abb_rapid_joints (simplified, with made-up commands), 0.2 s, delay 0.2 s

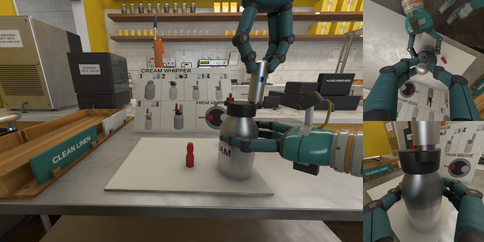R joints 32 15 -18 102 68 -44 49, 521 47 103, 46 87 -15, 88 -47 0, 72, tips 0 -47 145, 12 42 146, -12 42 146. L joints 109 37 -67 76 -82 100 -163, 516 29 248, 3 -3 -100, -69 73 -4, 17, tips 0 17 145, 12 -16 146, -12 -18 146. Torso joints 469. Base. Head 25 17. Camera 192 39 224, 87 40 -29, 42 -91 0
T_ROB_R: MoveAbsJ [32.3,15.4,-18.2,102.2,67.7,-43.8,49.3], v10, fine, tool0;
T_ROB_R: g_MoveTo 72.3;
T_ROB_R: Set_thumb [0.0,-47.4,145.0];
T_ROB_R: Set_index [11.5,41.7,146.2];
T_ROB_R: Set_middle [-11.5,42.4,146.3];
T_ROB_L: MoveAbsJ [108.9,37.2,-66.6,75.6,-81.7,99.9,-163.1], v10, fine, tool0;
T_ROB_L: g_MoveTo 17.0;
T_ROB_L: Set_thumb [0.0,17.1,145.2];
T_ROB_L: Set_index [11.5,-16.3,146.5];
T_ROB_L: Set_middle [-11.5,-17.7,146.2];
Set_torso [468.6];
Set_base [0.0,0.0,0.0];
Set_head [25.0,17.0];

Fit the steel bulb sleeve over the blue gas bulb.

T_ROB_R: MoveAbsJ [32.3,15.4,-18.2,102.2,67.6,-43.8,49.4], v10, fine, tool0;
T_ROB_R: g_MoveTo 57.3;
T_ROB_R: Set_thumb [0.0,-5.5,134.3];
T_ROB_R: Set_index [11.5,9.6,139.3];
T_ROB_R: Set_middle [-11.5,10.3,139.4];
T_ROB_L: MoveAbsJ [110.1,36.2,-67.9,73.4,-80.6,101.0,-143.6], v50, fine, tool0;
T_ROB_L: g_MoveTo 33.6;
T_ROB_L: Set_thumb [0.0,25.8,145.0];
T_ROB_L: Set_index [11.5,-26.0,146.5];
T_ROB_L: Set_middle [-11.5,-27.2,146.1];
Set_base [-0.2,0.1,0.0];
Set_head [24.9,17.0];
